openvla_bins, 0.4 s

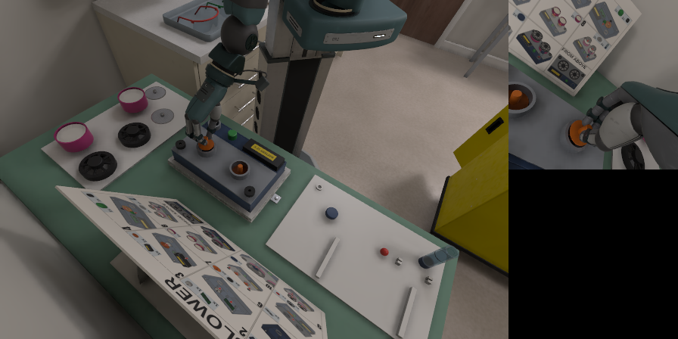R -119 -81 600, -9 59 80, -71 53 -46, 3, tips 15 39 124, 24 58 125, 6 55 125. Base. Camera 563, 6 -58 -81

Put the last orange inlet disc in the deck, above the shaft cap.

127 132 134 128 128 128 0 128 128 128 128 128 128 128 128 128 128 128 128
